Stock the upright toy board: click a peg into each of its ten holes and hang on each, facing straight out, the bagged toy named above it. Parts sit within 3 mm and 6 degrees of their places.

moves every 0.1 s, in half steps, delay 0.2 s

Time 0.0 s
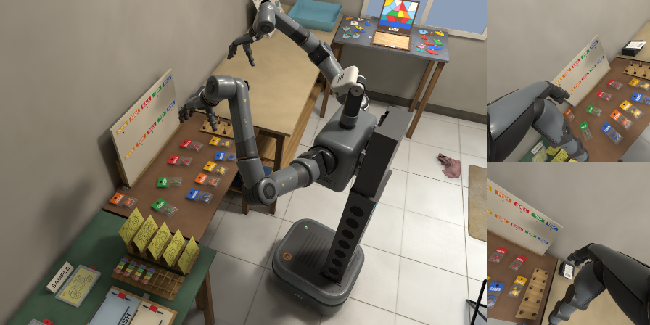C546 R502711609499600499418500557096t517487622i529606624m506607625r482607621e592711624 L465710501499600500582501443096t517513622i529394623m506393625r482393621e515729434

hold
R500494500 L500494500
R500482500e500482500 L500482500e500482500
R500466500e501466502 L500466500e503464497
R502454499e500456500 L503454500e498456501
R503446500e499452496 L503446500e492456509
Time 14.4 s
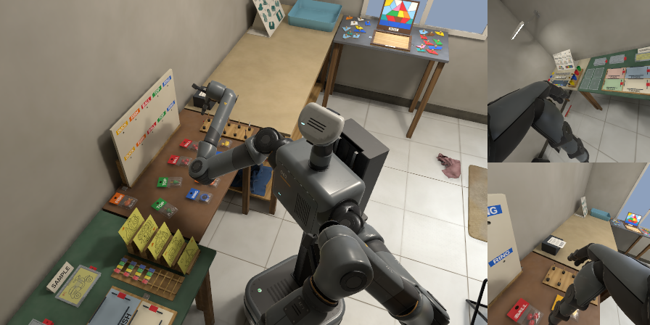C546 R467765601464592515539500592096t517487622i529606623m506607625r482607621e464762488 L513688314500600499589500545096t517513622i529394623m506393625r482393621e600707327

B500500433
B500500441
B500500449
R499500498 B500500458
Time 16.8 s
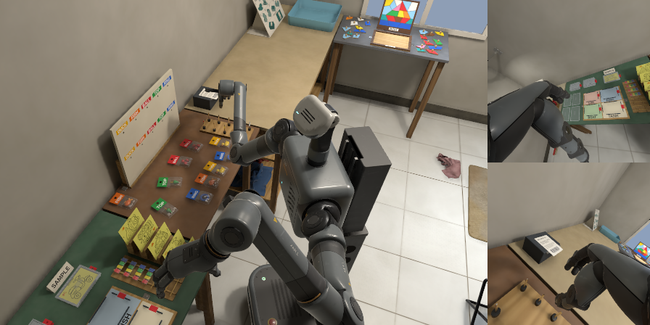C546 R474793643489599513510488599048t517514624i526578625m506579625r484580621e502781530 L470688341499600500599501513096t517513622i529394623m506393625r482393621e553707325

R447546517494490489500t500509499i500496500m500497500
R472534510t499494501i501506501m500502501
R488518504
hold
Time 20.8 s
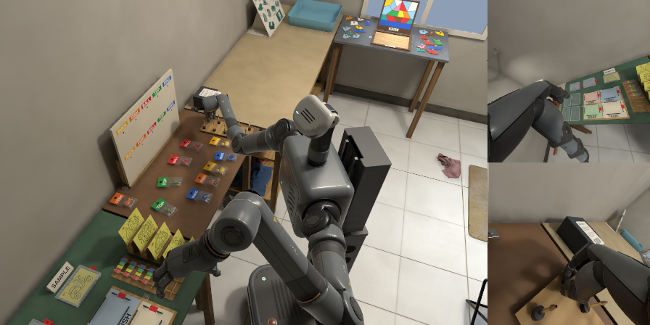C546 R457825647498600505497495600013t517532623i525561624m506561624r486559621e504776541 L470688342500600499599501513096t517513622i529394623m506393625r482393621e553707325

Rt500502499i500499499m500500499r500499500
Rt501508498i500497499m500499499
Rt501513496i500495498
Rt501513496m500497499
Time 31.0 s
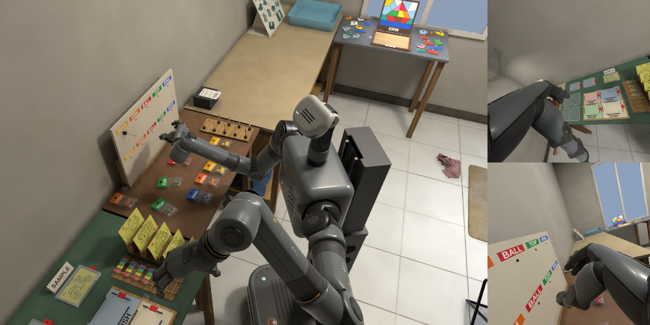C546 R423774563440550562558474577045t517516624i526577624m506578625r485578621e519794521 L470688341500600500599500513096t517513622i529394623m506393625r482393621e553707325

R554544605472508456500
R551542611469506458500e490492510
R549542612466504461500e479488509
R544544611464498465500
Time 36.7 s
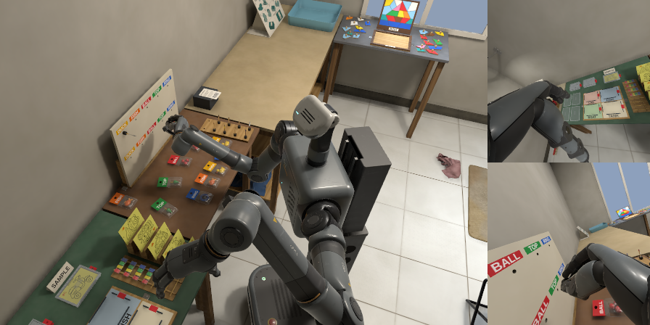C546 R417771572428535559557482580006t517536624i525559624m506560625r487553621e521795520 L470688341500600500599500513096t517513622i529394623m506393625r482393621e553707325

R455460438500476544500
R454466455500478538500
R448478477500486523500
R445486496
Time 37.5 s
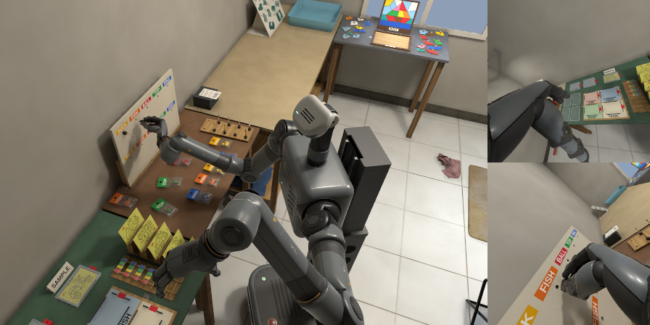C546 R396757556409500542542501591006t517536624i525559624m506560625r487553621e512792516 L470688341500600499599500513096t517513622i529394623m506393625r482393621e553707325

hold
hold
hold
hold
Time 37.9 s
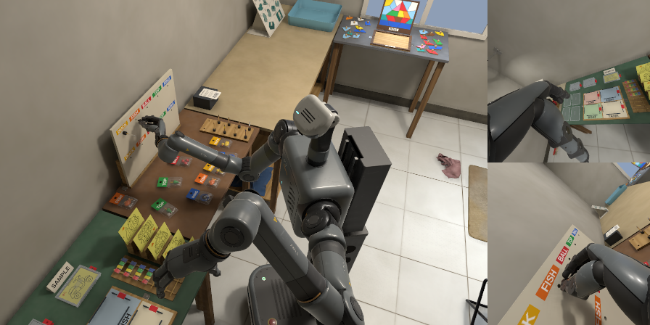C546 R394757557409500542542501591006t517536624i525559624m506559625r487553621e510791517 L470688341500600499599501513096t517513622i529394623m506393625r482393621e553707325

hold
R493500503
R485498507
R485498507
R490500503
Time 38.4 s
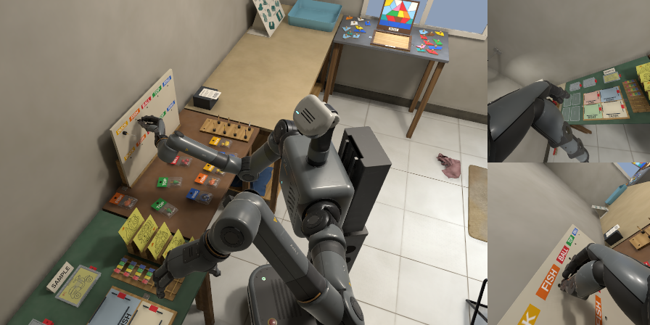C546 R393757557409500542542501591006t517536624i525559624m506559625r487553621e510790517 L471688341500600500599501513096t517513622i529394623m506393625r482393621e553707325

R494498502
R496496501
hold
R496502498t501513495
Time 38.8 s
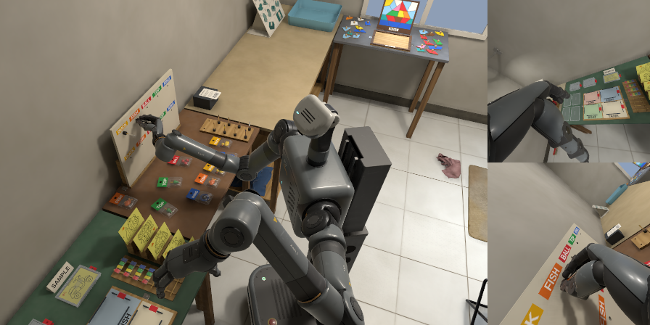C546 R391757558409500542542501591006t517536624i525559624m506559625r487553621e508789517 L471688341500600500599501513096t517513622i529394623m506393625r482393621e553707325

R495504497
R496506498
R497506503
R498506504
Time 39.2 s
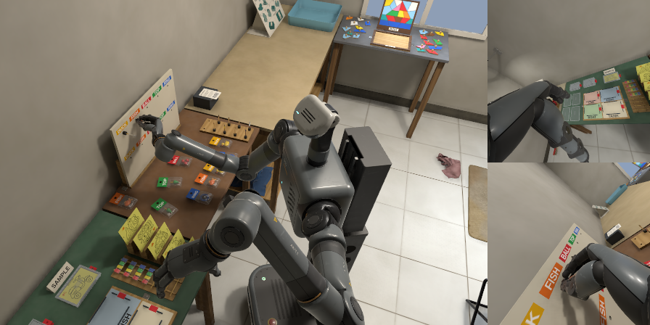C546 R391757558409500542542501591006t517536623i525559624m506559625r487553621e507789517 L471688341500600500599501513096t517513622i529394623m506393625r482393621e553707325

R497504505
R498502507
R497498505
hold
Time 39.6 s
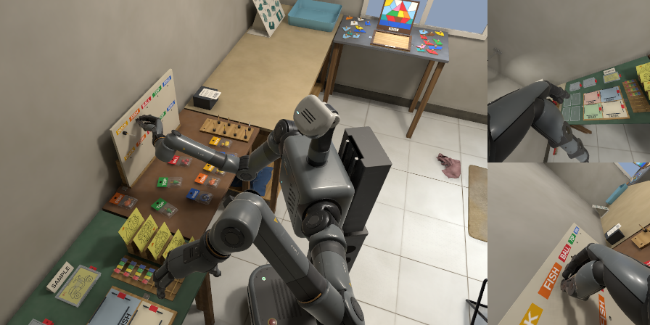C546 R391757558409499542542501591006t517537623i525559624m506559625r487553621e508789517 L471688341499600500599501513096t517513622i529394623m506393625r482393621e553707325

R496496501
R494498499
R493502501
R491504502
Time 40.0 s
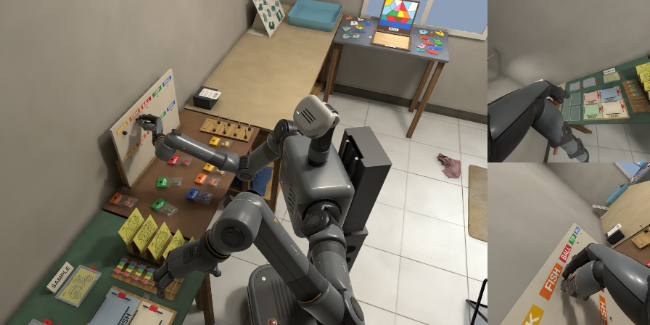C546 R391757559409500542542501591006t517537623i525559624m506559625r487553621e507789517 L471688341500600500599501513096t517513622i529394623m506393625r482393621e553707325

R491504502
hold
hold
R488504504t501515495i499492497m500492497
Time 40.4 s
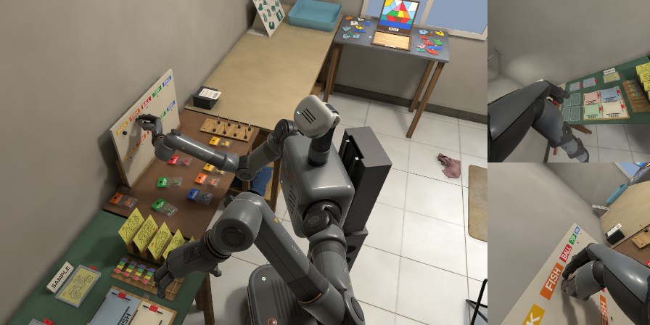C546 R391757559409500542542501591006t517537623i525559624m506559625r487553621e507789517 L471688341499600500599501513096t517513622i529394623m506393625r482393621e553707325

R484504505t503526489i499486494m500489495
R479504506t504532485i499482492m500487494
R476504509500498500500e485488510
R472506510t505533484m500488495
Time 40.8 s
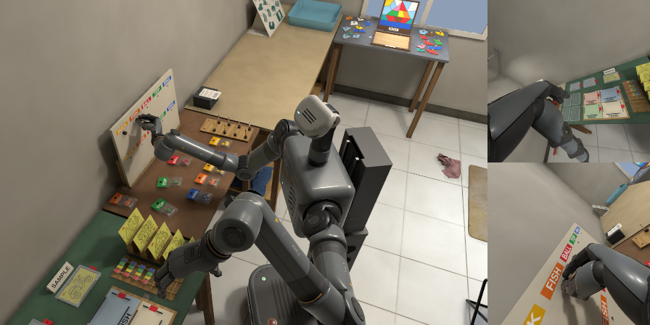C546 R390757559409499542542501591005t517537623i525558624m506559625r487553621e506788517 L471688341499600500599501513096t517513622i529394623m506393625r482393621e553707325

R469506512
R472504513500500500500
hold
hold
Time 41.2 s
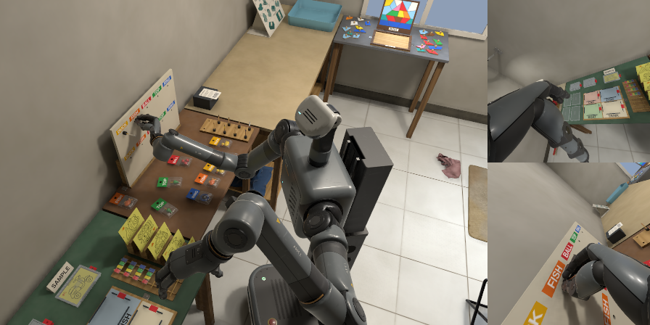C546 R389757559409500542542501591004t515538623i524557623m506560625r487553621e505787518 L472688341499600500599501513096t517513622i529394623m506393625r482393621e553707325

hold
R486502509t503517494i499492497m500493498
R497502505t501500500i500500501m500499500
R499502506t500499500i500501500m500501500r500501500
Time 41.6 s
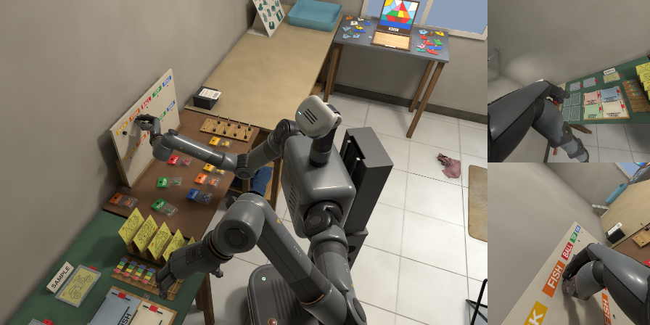C546 R389757559409500542542501591004t515538623i524557623m506560625r487553621e505787518 L472688341499600500599501513096t517513622i529394623m506393625r482393621e553707325

R501502504t500499500i500501500m500502500r500502500
R501502502t500499500i500502500m500503500r500503500
R501502502t500499500i500503500m500503500r500504500
R503502500t500490499i501511500m500508499r499513500
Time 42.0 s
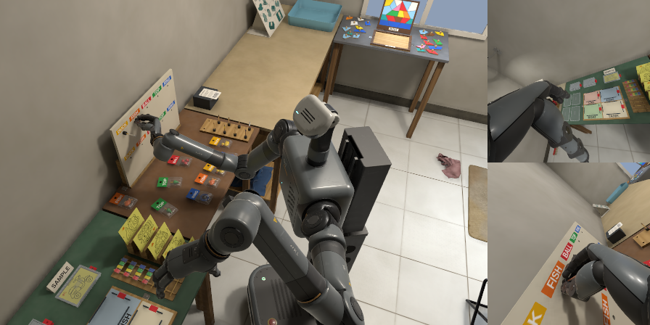C546 R389757559409499542542501591009t515535624i525559624m506562625r487554621e506788518 L470688341500600500599500513096t517513622i529394623m506393625r482393621e553707325

R504502499t501482499i502519500m500512500r498518500
R509500498t501481500i502517501m500513500r499514500
R515500496t501489500i501509500m500508500r499512500
R528500487i500502501
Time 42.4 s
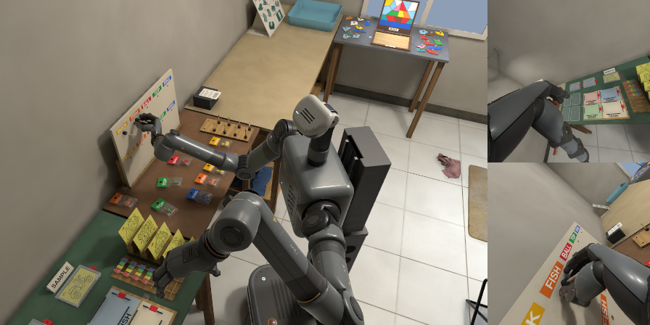C546 R390757559409499542542501591026t516527623i526569624m506569624r486565621e507788518 L470688342500600499599500513096t517513622i529394623m506393625r482393621e553707325

R546500484i500499500
R565504488501502494500
R580510500500506484500e558528505
R576520531500512469500e547518514
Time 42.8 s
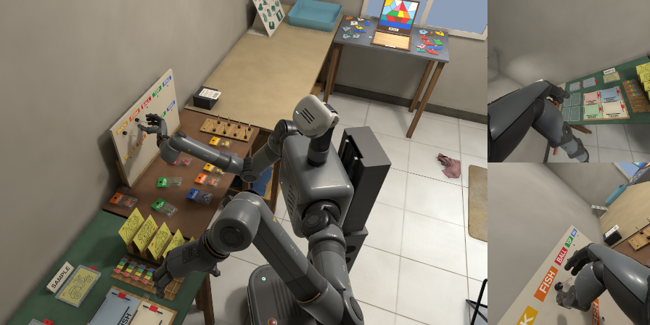C546 R398758556409500542542501591045t517516623i526577625m506577624r485577621e512791517 L470688341500600500599500513096t517513622i529394623m506393625r482393621e553707325

R565530561500518456500e531508519
R559534576501520450500e520504522
R558536579500518449500e517502525
R562536583496516447500e518500529
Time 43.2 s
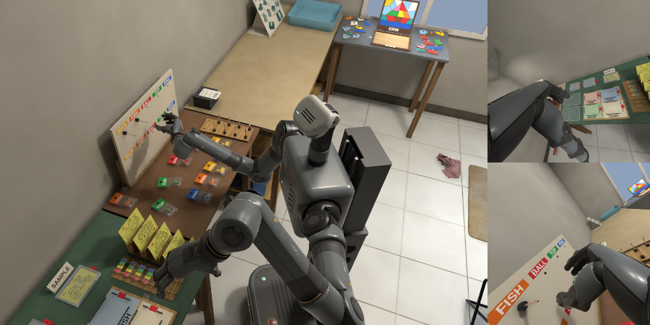C546 R414763565417522551549489586045t517516623i526577624m506577624r485577621e522796519 L471688341500600500599501513096t517513622i529394623m506393625r482393621e553707325

R564538585490512446500e515496531
R566540588486510447500e515494534
R566540591484508449500
R565542594483504450500
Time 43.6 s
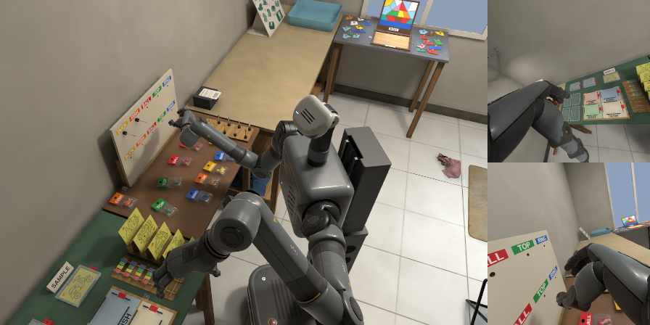C546 R428773583438555556550472582045t517516623i526577624m506577624r485577621e526796525 L470688341500600500599500513096t517513622i529394623m506393625r482393621e553707325

R565542594479500452500
R568542594475498456500
R571542597472496459500e500490523
R570542600471490461500e479496496
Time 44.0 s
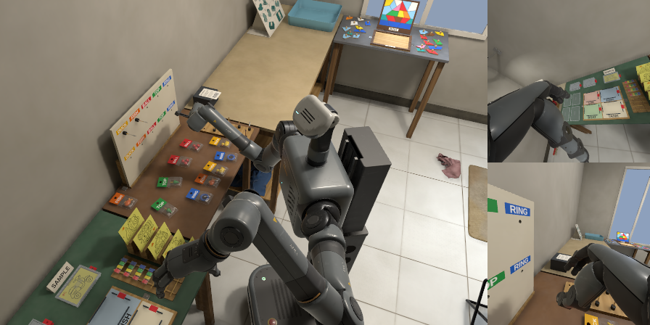C546 R444783603464581547540468586045t517516623i526577624m506577624r485577621e529794533 L470688341500600500599500513096t517513622i529394623m506393625r482393621e553707325

R569546598471486464500e463494486
R570550596470482470500e472486510
R568550594471480474500e494474543
R556548586475482479500
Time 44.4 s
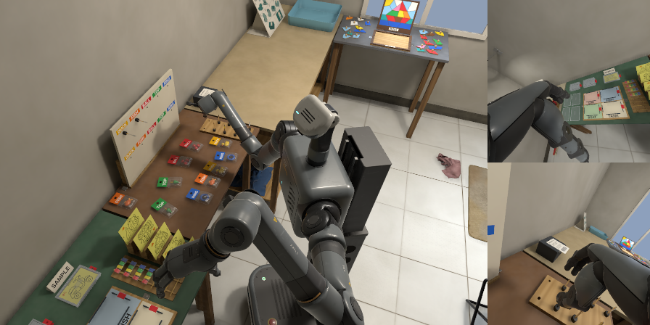C546 R458792622484595528527477593045t517516623i526577624m506577624r485577621e526792535 L470688342500600500599501513096t517513622i529394623m506393625r482393621e553707325

R542546571479486484500
R520544543488492492500
R498538517e490498500
R493522503e487504490
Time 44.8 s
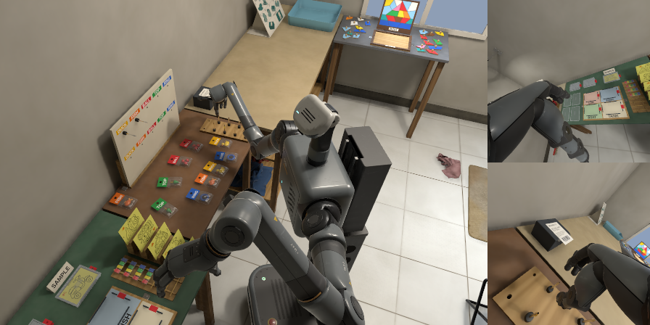C546 R472805640498600505511495599045t517516623i526577624m506577624r485577621e525785545 L471688342499600499599501513096t517513622i529394623m506393625r482393621e553707325

hold
hold
hold
hold
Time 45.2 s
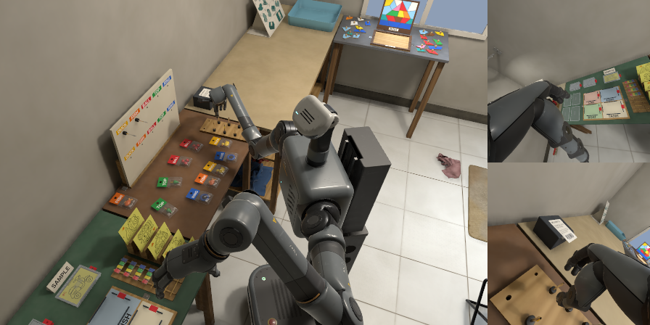C546 R471808641498600505511495599045t517516623i526577624m506577624r485577621e524785545 L470688341500600500599500513096t517513622i529394623m506393625r482393621e553707325

hold
R499500498
hold
R500502500t500503500i500498500m500497500r500497500
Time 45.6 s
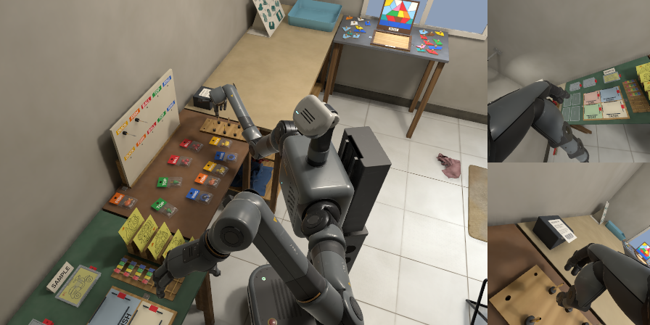C546 R471809641498600505511495599045t517516623i526577624m506577624r485577621e524785545 L470688342500600499599500513096t517513622i529394623m506393625r482393621e553707325

R501518502t500505500i500495500m500495500r500495500
R501538502500500497500r500495500
R501552502t500504500i500496500m500495500r500495500
R500554500t500503500i500496500m500495500r500495500
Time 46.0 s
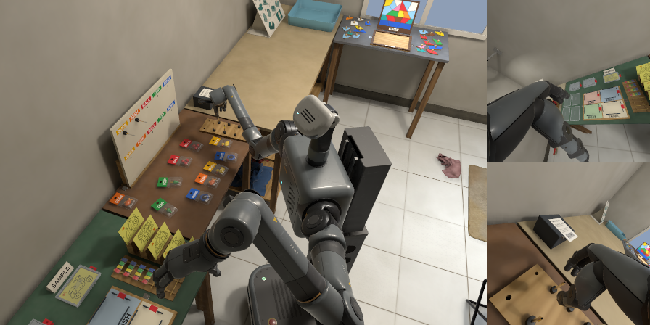C546 R471811642499600505511495599039t517519623i526574624m506574624r485574621e524785545 L471688341500600500599501513096t517513622i529394623m506393625r482393621e553707325

R500548500t500503500i500496500m500495500r500495500
R500534500t500503500i500496500m500495500r500495500
R500520500t500503500i500496500m500495500r500495500
R500512500t500503500i500496500m500495500r500494500
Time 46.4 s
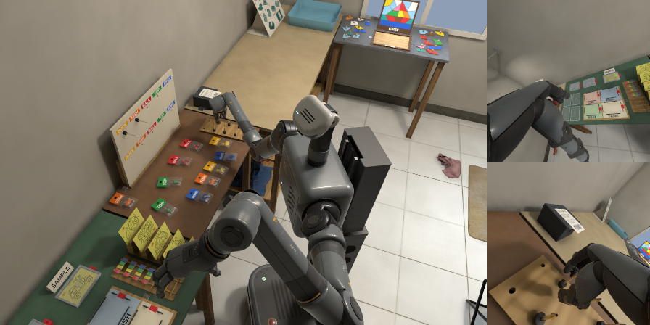C546 R471822642500600505511495599030t517522623i526569624m506568624r486568621e525787544 L470688342500600499599500513096t517513622i529394623m506393625r482393621e553707325

Rt500503500i500496500m500495500r500494500
R502502499t500503500i500496500m500495500r501494500
Rt500504500i500496500m500495500r501494500
R500500500t500504500i500496500m500495500r501494500
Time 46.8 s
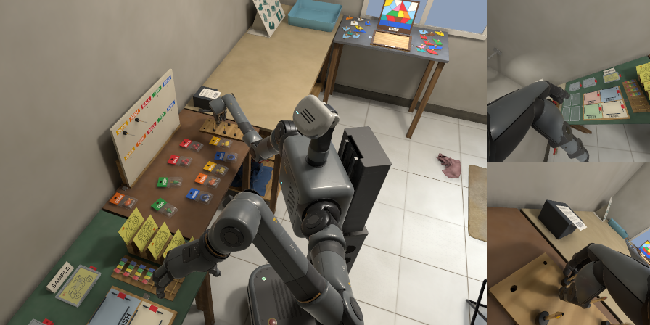C546 R471824642500600506511494599021t517525623i525564624m506562624r486561621e525787543 L470688342500600499599500513096t517513622i529394623m506393625r482393621e553707325

Rt500504500i500496500m500495500r501494500
Rt500504500i500496500m500495500r500495500
Rt500504500i500495500m500501500
R500500500t500504500i500495500m500502500
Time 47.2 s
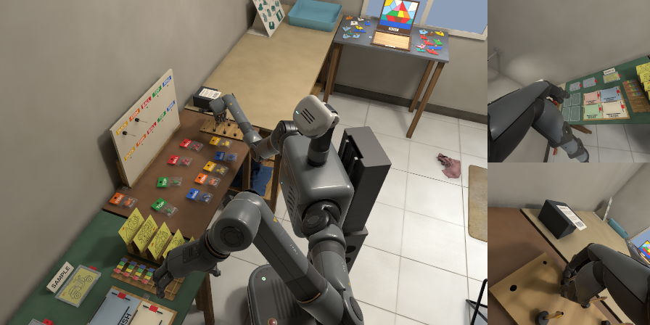C546 R471824642500600506511494599013t517529623i525560625m506557625r487555621e525787543 L470688342500600499599501513096t517513622i529394623m506393625r482393621e553707325

Rt500502499i500499499m500498499r500499500
Rt501505498i500497498m500496499
hold
Rt501507499i500496499
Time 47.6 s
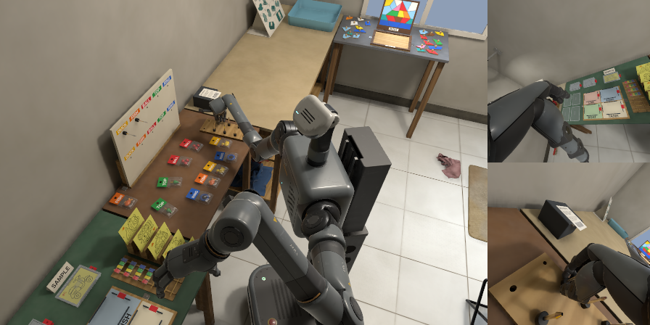C546 R471824642500600506511494599009t517531623i524558625m506557625r487552621e525787543 L470688342500600499599500513096t517513622i529394623m506393625r482393621e553707325

R500498500t501508498i500495499m500497499
R500490500
R500478500t501509498m500496499r500499500
R503454497i500495498
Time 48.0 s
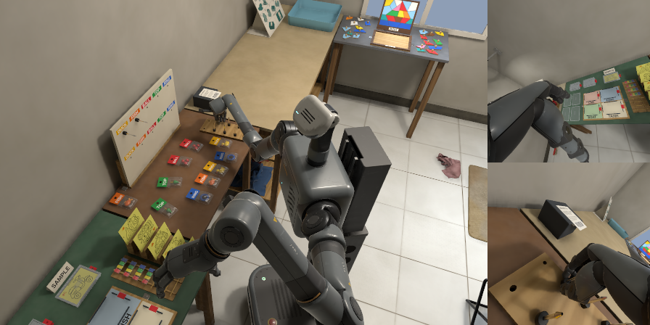C546 R471824642500600506511495599008t517532623i524558625m506556625r487551621e525787543 L470688342500600499599500513096t517513622i529394623m506393625r482393621e553707325

R505430491501500502500
R490422472510506510500
R470424450519512518500
R452432431527518524500t501510497i499494498m500495498
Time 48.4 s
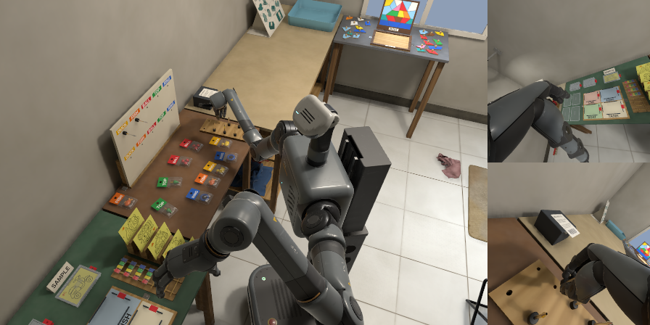C546 R472813640498600507512493599007t517533623i524557624m506556625r487551621e525787543 L470688342500600499599500513096t517513622i529394623m506393625r482393621e553707325

R440438423532522530500t501512497i499493498
R436442418533520538500t501512496
R435442419533514540500
R437446422530510543500
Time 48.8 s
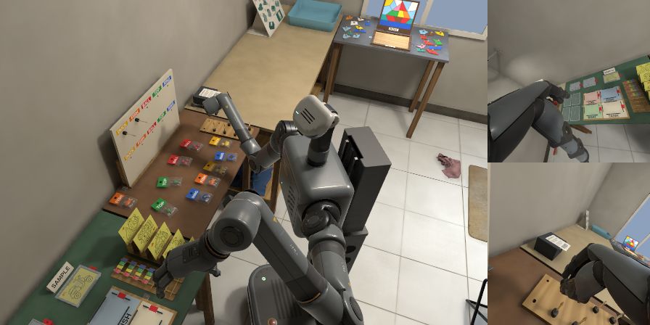C546 R460798626481593530528476593007t517533623i524557625m506555625r487551621e524793531 L470688341500600499599500513096t517513622i529394623m506393625r482393621e553707325

R438446424526508545500e515514462
R440448425523504548500e534512498
R441450427521498548500e538508518
R442452428517494550500e534502529
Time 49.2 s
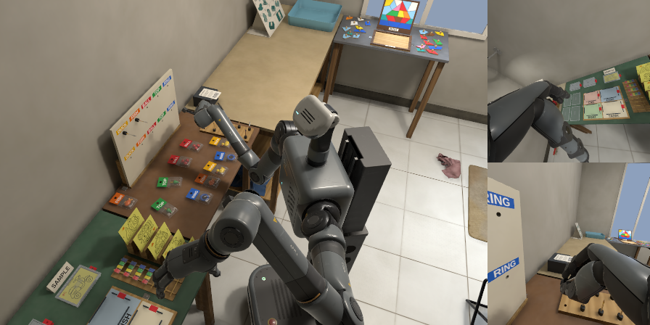C546 R445784610455574551544469584007t517533623i524557625m506556625r487551621e524797518 L470688341500600499599500513096t517513622i529394623m506393625r482393621e553707325

R442452431513492551500e525498531
R443454433510490551500e508500509
R444454434506486552500t501509498i500494498e495502491
R443454436503484552500t501507498i500495498e495500497
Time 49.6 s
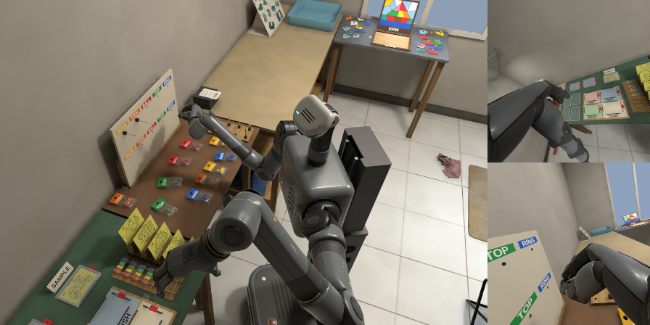C546 R432773594431545556551477583007t517533623i524557625m506556625r487551621e531797523 L471688342500600499599501513096t517513622i529394623m506393625r482393621e553707325

R445456442500482551500e492496506
R449464453501482548500t501508498m500496498e489498499
R450472466500484541500t501509498e481496492
R445480483499490524500
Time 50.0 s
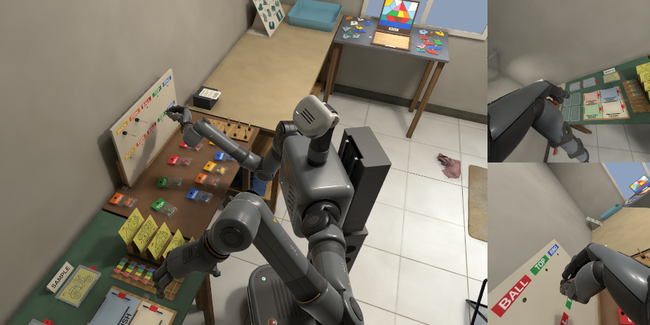C546 R419762581413513547547494588007t517532623i524557624m506555625r487551621e529797523 L470688341500600500599500513096t517513622i529394623m506393625r482393621e553707325

R443486497499496508500e452486488
R452492508e454486488
R465498510
R483500508500500500500
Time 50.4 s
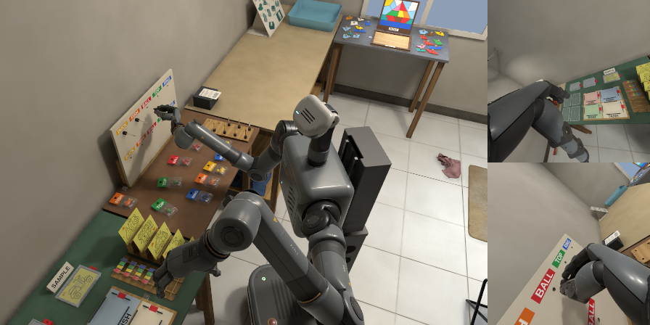C546 R407757578409499542542501591007t517532624i524557624m506555625r487551621e522795521 L470688341500600499599501513096t517513622i529394623m506393625r482393621e553707325

hold
Ri500496499
hold
hold
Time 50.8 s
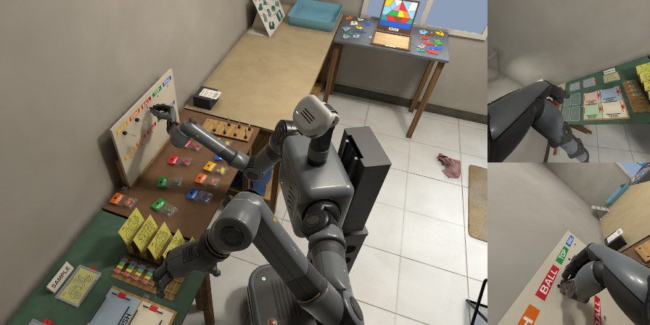C546 R403757579409499542542501591007t517532624i524557624m506555625r487551621e517793521 L470688342500600499599501513096t517513622i529394623m506393625r482393621e553707325

hold
hold
R493500503
R484500505
R484500505
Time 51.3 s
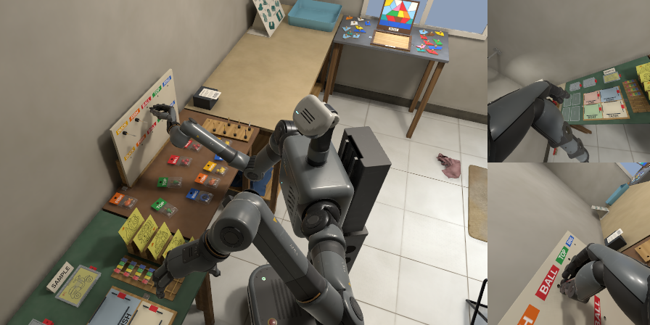C546 R404757579409499542542501591007t517532623i524557625m506555625r487551621e517793521 L470688342500600499599500513096t517513622i529394623m506393625r482393621e553707325

R488500504
R495496504
R498494501
R497496500
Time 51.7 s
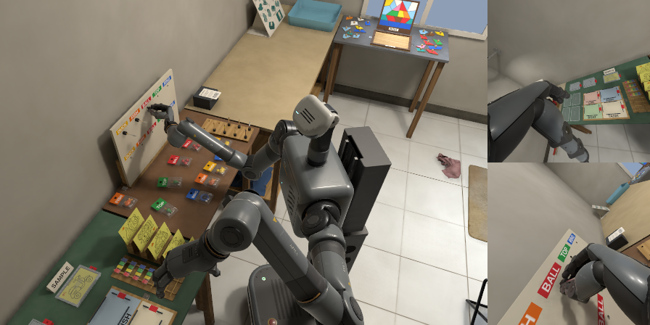C546 R400758580409500542542501591007t517532623i524557625m506555625r487551621e515792521 L470688341500600500599500513096t517513622i529394623m506393625r482393621e553707325

R496500498
R496502498t501510497i500495498m500495498
R496504498t501511497i500494498
R497506500t501512496m500494497
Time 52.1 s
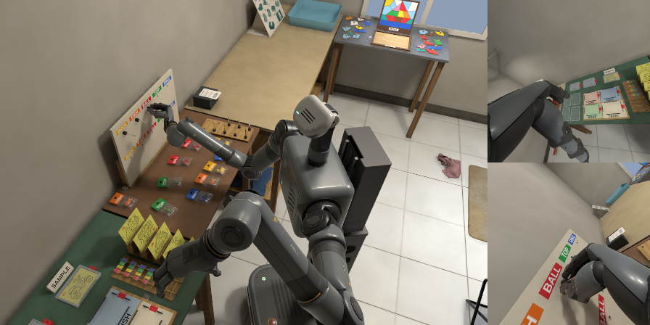C546 R400757580409500542542501591007t517532623i524557625m506555625r487551621e514792521 L471688342500600499599501513096t517513622i529394623m506393625r482393621e553707325

R498504504i500494498
R499502506
R501500507
R498498507
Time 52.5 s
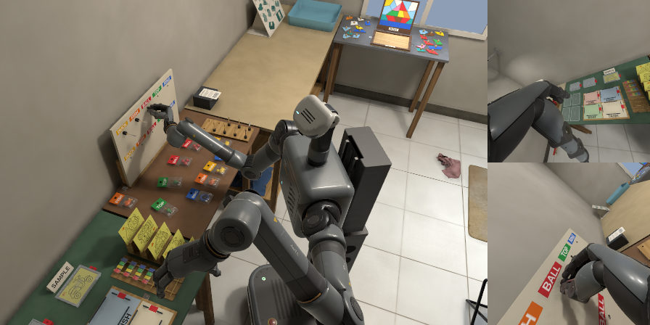C546 R400758580409499542542501591007t517533623i524557625m506555625r487551621e514792521 L471688341500600500599501513096t517513622i529394623m506393625r482393621e553707325

R498496504
R497496500
R494496499
R492498499
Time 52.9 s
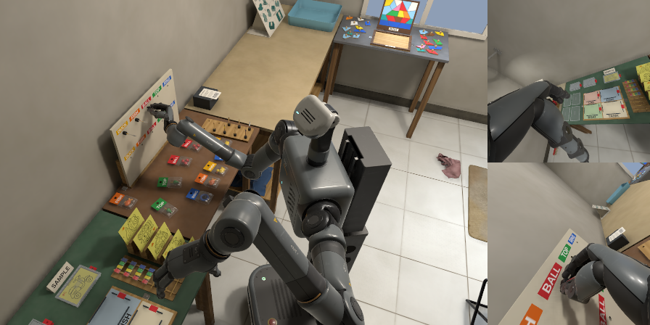C546 R400757581409499542542501591007t517533623i524557625m506555625r487551621e514792522 L471688341500600500599501513096t517513622i529394623m506393625r482393621e553707325

R490500500
hold
hold
R488502502t501515495i499492497m500493497
